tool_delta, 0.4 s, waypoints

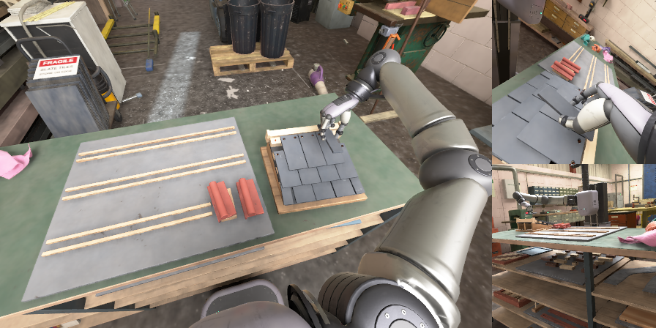R 239 383 390, 2 96 -27, -99 -2 -15, 13, tips 15 21 104, 14 56 105, 6 38 52, -8 36 47. Base. Head -14 53. Camera 1357, 0 80 61, 100 0 0

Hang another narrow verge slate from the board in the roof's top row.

R500501499500500500487t501520494i502481494m500500500r500500500 B500438500 E500500
